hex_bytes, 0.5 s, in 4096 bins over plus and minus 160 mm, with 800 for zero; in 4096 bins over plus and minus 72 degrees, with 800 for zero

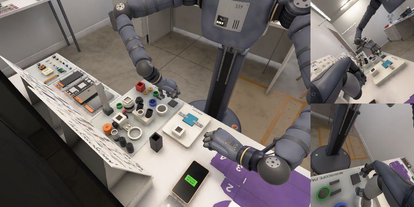R 31 691 649, 0 100 -1, 100 0 3, 36, tips 15 21 124, 24 73 125, 6 73 126, -10 40 66, -22 39 60. L 168 607 336, -33 87 38, 57 50 -65, 0, tips 21 -44 80, 18 -47 124, 6 -44 74, -10 -40 66, -22 -39 60. Base. Camera 754, -4 75 66, 100 5 0

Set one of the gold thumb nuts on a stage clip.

9A26CE7FA7EE7FF4989FB800800800800800800800800800800800800800800800800800800800800800FFF800800800800800800800800800800800800800800800800800800
